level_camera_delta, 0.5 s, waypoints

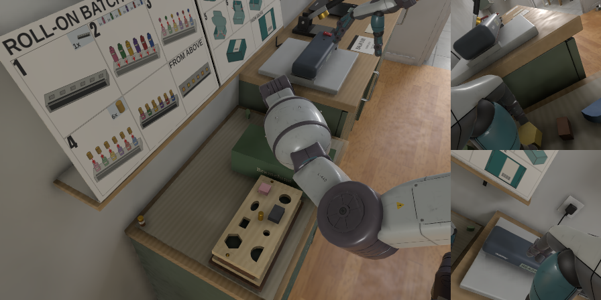R 426 500 989, -3 100 2, -78 -4 63, 119, tips 21 -14 152, 30 130 154, 6 130 155. L 204 730 844, 2 100 4, -40 4 -92, 19, tips 21 -29 153, 23 -82 155, 9 -54 87. Camera 783, -1 70 71, 100 2 0

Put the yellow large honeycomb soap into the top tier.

R500500500t500500500i500500500m500500500 L476402446500479500485t501489498i501510498m500500494
